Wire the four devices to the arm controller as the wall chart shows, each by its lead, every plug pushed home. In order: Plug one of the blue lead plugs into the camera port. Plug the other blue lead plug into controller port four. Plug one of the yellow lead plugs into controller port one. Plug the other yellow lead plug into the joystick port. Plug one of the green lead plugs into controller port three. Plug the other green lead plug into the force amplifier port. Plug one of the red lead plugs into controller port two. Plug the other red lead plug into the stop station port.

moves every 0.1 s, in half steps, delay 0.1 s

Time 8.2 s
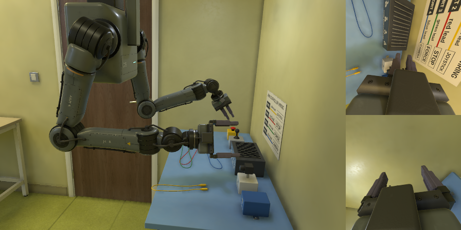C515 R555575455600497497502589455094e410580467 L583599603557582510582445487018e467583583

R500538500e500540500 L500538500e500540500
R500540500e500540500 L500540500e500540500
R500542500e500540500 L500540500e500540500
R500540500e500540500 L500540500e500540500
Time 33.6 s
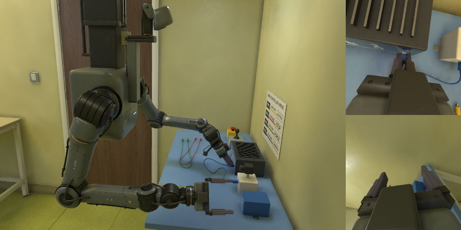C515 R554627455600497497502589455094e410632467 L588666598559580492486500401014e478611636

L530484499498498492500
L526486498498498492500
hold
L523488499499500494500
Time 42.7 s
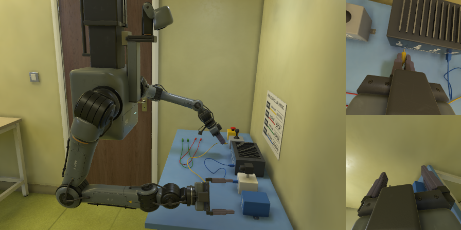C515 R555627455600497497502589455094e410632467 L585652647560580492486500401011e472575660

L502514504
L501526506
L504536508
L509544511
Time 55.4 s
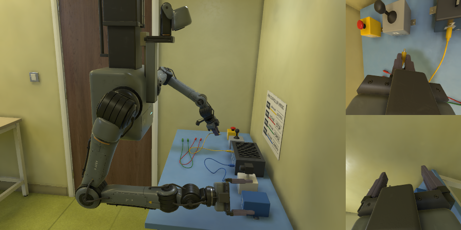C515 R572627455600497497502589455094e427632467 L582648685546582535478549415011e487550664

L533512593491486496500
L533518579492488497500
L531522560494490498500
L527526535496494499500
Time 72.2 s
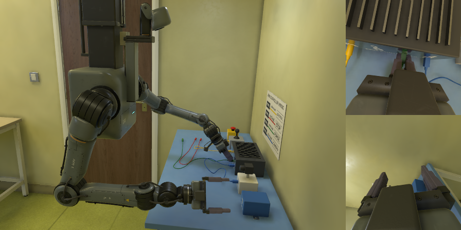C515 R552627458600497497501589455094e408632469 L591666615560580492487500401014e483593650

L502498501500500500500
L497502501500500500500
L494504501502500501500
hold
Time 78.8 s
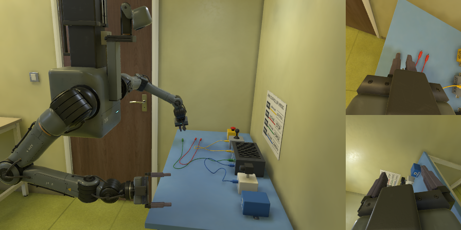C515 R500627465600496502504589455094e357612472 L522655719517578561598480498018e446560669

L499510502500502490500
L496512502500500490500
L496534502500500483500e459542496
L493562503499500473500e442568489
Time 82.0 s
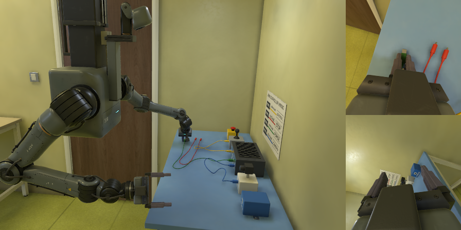C515 R500627465600496502504589454094e357612472 L526672716503580559600500496014e452592658

L510454454493514500500e479474520
L517456426489522498500
L520462404487526498500
L520472393485530497500
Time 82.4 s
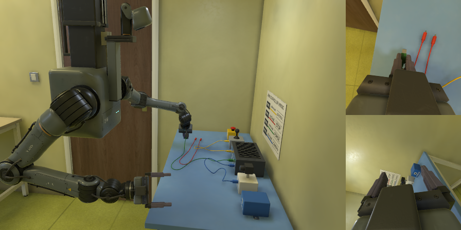C515 R500627465600496502504589455094e357613472 L530663698514584552598497479014e446587662

L522476391485530497500
L522480391488530496500
L524484391491532496500
L524486388491532496500e496502499
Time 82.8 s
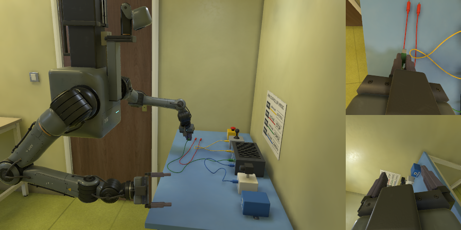C515 R500627465600496502504589455094e357613472 L534659678526587541591492460014e442587662

L521486388491530496500e499504497
L522486391493530495500e505510493
L523490389493530495500e508516491
L523492389495530497500
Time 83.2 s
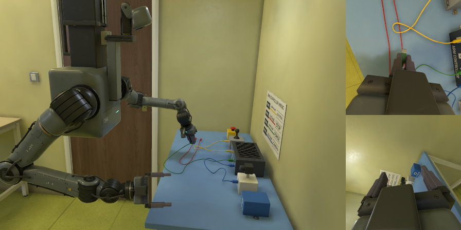C515 R500627465600496502504589455094e357612472 L538656653537588529579487440014e443589661

L523490389496530495500
L524490391497530493500
L522492391498530496500
L522494391501528496500
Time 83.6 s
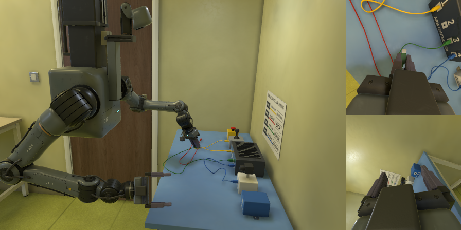C515 R500627465600496502504589455094e357612472 L543654629545587518563483424014e448595657

L522494391501528496500
L523494389501526496500
L523494389502526494500
L522496391502526494500
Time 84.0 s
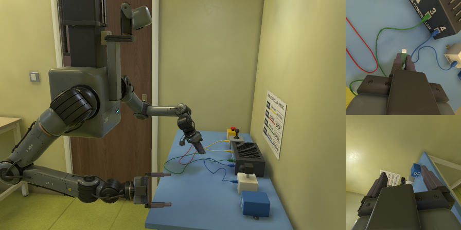C515 R500627465600496501504589455094e357612472 L548653602552585508543482412014e456604648

L522496391503526495500
L523496392506526495500
L523498392506524495500
L522498391505524496500
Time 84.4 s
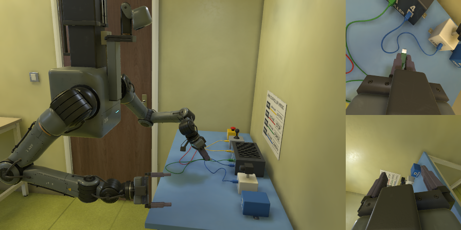C515 R500627465600496501504589455094e357612472 L552652581556583502528484405014e465612636

L520498393505524496500
L522500394506522495500e546508447
L525502393508522496500e550502449
L525502393508522496500e550498445
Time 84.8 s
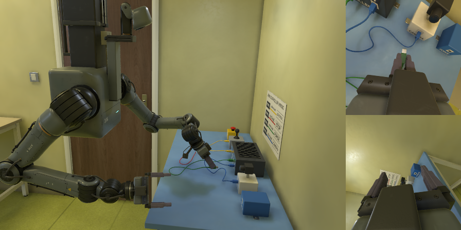C515 R500627465600496501504589455094e357612472 L557652554558581496508490401014e475614623

L525504393508522496500e551492443
L525508396509522497500e554488443
L527510397509520497500e554482440
L528512410507516497500e547478445
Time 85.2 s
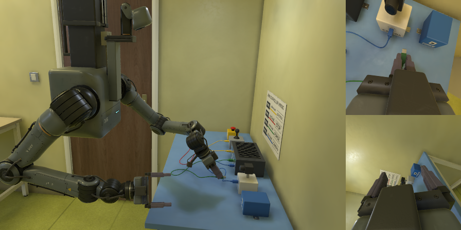C515 R500627465600496501504589455094e357613472 L562654534559580494494496400014e487612610

L527516429507514497500
L525522457506510499500
L519522479
L512514494
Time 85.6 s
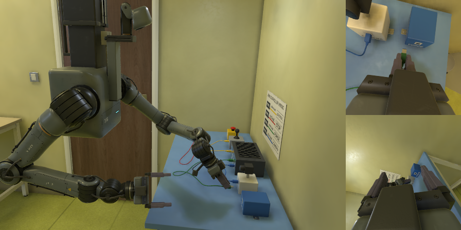C515 R500627465600496502504589455094e357613472 L568659522560580492487500401014e493608602

hold
hold
hold
L500508490
L502514480
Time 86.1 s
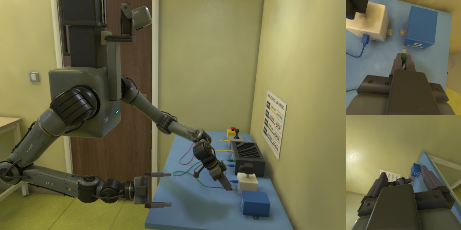C515 R500627465600496502504589455094e357613472 L568659522560580492487500401014e494608601

L503518471
L505522465
L505522465
L507520468
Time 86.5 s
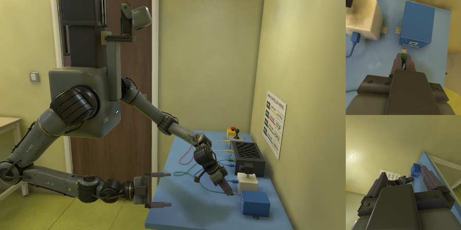C515 R500627465600496502504589455094e357613472 L569664514560580492487500401014e495607595

L509514477
L511508484
L515504493
L515502496
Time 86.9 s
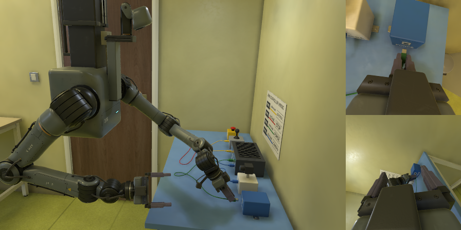C515 R500627465600496502504589455094e357613472 L571666511560580492487500401014e497606591

L515500496
L516500499
L517498500
L520498499499500497500
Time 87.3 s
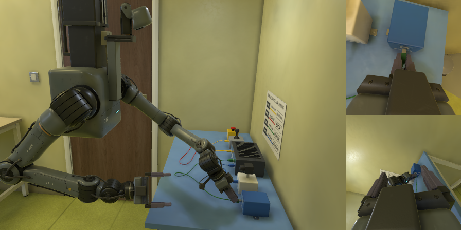C515 R500627465600496502504589455094e357613472 L574667510560580492487500401014e498605589

L523496501e512486496
L527492504499498494500
L528490505
L534488507498496492500
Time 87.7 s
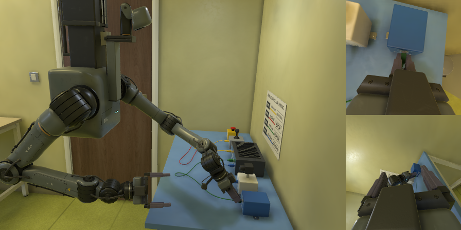C515 R499627465600496502504589455094e357613472 L577666510560579492487500401014e499604588

hold
L527488507499498494500
hold
L524490504
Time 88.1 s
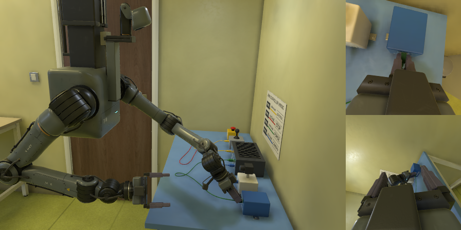C515 R499627465600497502504589455094e357613472 L577666510560579491486499401014e500603588

L515494503501498496500
L503498499500498500500
L497500501502500501500
L494502498
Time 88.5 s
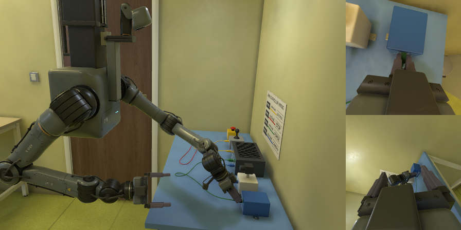C515 R501627465600496502504589455094e357613472 L577666510560580492487500401014e499604588

hold
hold
L497502501
L499502502500500500516
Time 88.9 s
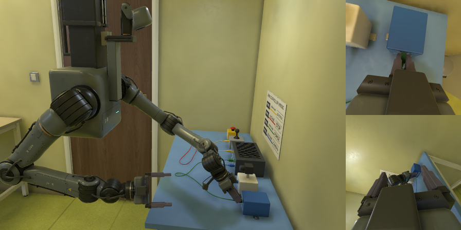C515 R501627465600496502504589455094e357613472 L577666510560579492487500401014e499604588

hold
hold
L500500500
hold
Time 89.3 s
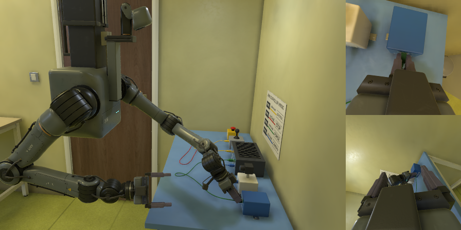C515 R500627465600496502504589455094e357613472 L577667510560579492487500401022e499604588

L500500500
L497498501
L491488503
L480478508
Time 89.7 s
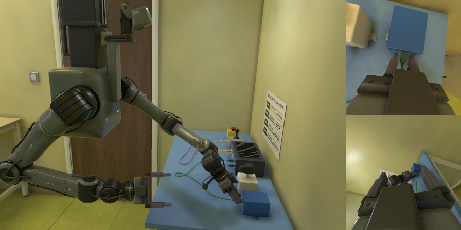C515 R500627465600496502504589455094e357613472 L576665510560579492487500401030e499604589

L469470524499496502500
L464466546499492504500
L463468572499488504500e469524549
L468474592499484504500e459528552
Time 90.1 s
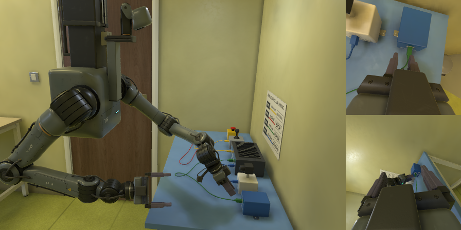C515 R500627465600496502504589455094e357613472 L569658520559581495492499400030e494609597

L473480603498482506500e452534545
L475486607498480506500e449536535
L478490609501478506500e447536527
L481492608501480506500e448536515
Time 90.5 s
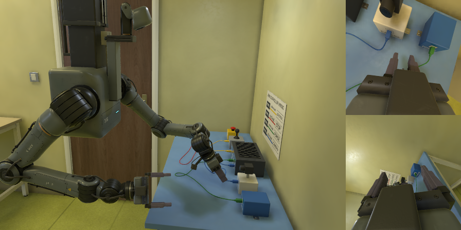C515 R500627465600496502504589455094e357612472 L563654546555583503508498400030e483616606

L482494607498480506500e442540504
L484494608499478504500e431548487
L484498608499478504500e427546479
L484500608501478506500e432540480
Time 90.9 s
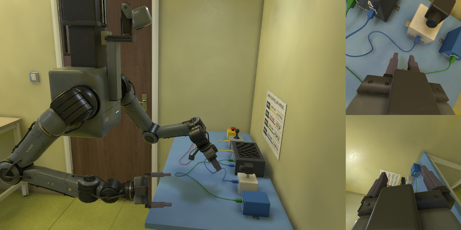C515 R500627465600496502504589455094e357613472 L561653566552585509521497402030e469626605

L487498610502478504500e443528485
L487498610501478503500e460518494
L487500610501478503500e468512500
L488500609501480503500e471508507
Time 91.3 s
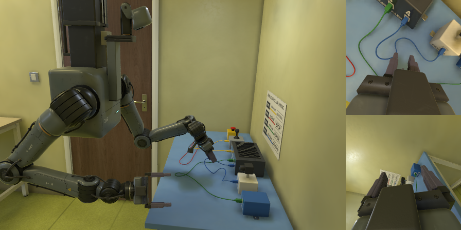C515 R500627465600496502504589455094e357613472 L558653590548586517537498407030e459631603

L487500607502480501500e481502514
L488498609502478501500e488498521
L490498610502478501500e492494526
L490502607502478501500
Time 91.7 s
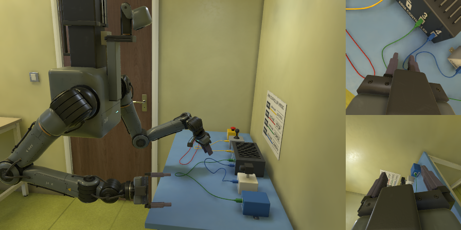C515 R500627465600496502504589455094e357612472 L556653614543587525551499414030e456631607

L490502607502480501500
L488502609502480501500
L488502609503478499500
L491502608503478499500
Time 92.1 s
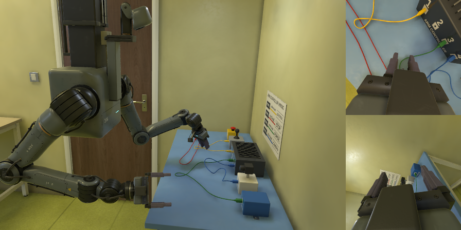C515 R500627465600496502504589455094e357612472 L554653638538587532564500423030e454628617

L491502608503480499500
L491504605503480499500e492468565
L490504607503480499500
L491502608504480498500
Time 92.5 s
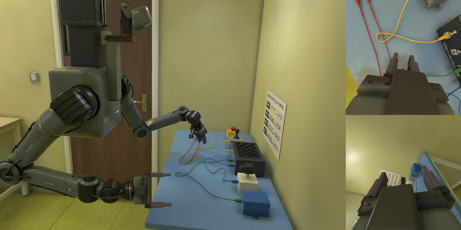C515 R500627465600496502504589455094e357612472 L552654662532586539575502434030e453621630

L491504608504480498500
L490506607504480498500
L492508606504480498500
L492508606504480498500e505456545
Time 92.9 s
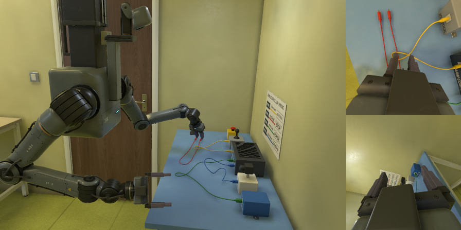C515 R500627465600496502504589455094e357612472 L550656689526584547586502449030e452613641

L492508606505480496500e510456541
L492510606505480496500e515458535
L492514604505480496500
L493516602505480496500
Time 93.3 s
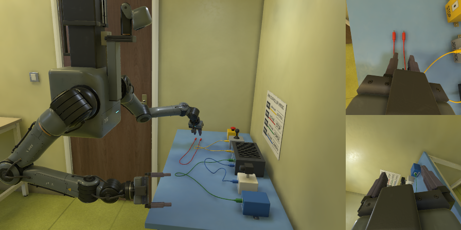C515 R500627465600496502504589455094e357613472 L549658710521582553592502461030e456603649

L495518589505484496500
L496520573505486496500
L498524549
L500526524501496498500
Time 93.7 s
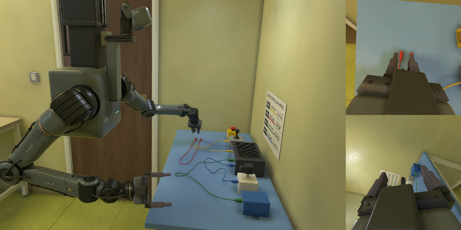C515 R500627465600496502504589455094e357613472 L548662727517580557596500471030e465597649

L500518507
hold
L501502498
hold
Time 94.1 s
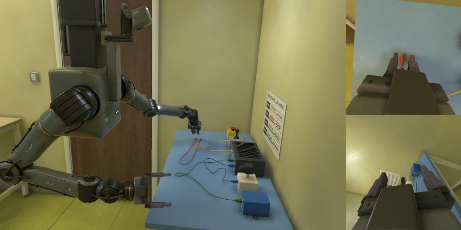C515 R500627465600496502504589455094e357613472 L548664728517580557596500472030e466597649

L501502498
L501514498
L501528498
L504540498
L503546499
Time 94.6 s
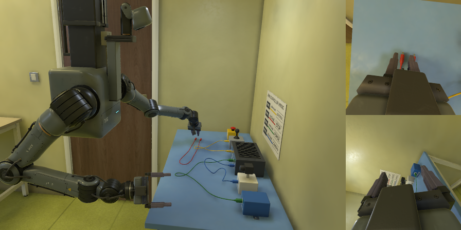C515 R500627465600496502504589455094e357613472 L548670727517580557596500472030e469597647

L501536498
L498522499502500501470
L499510502
hold
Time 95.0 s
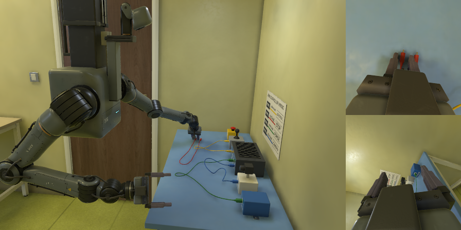C515 R500627465600496502504589455094e357613472 L548675727517580558596501472030e473597644

hold
hold
hold
hold
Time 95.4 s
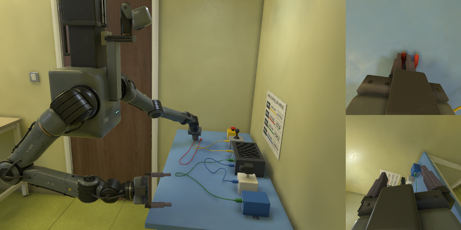C515 R500627465600496502504589455094e357613472 L549675727517580558596500472012e474597644

hold
L498498499
L498486499
L501470498
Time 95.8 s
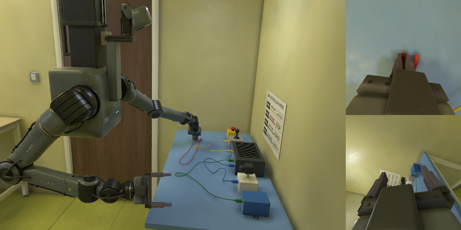C515 R500627465600496502504589455094e357613472 L548673727517580558596501472011e472597645

L503452492500504500500
L508438481499510502500
L515434457494520505500e461498522
L525436432493530507500e467498516
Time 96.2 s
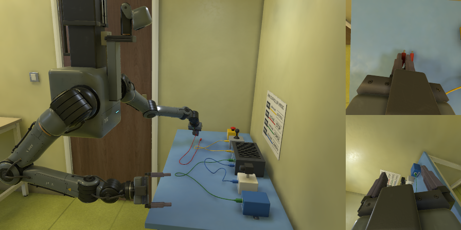C515 R500627465600496502504589455094e357613472 L551660720521581554592502461011e463598649

L531448417493540510500
L535462407493544510500
L536474401493548507500
L539482398491550506500
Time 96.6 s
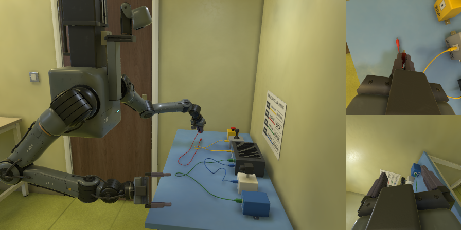C515 R500627465600496502504589455094e357612472 L558652700532585542574505433011e460600649

L539488398492550504500
L541492397494550501500
L543496396496552499500
L544500394495554497500
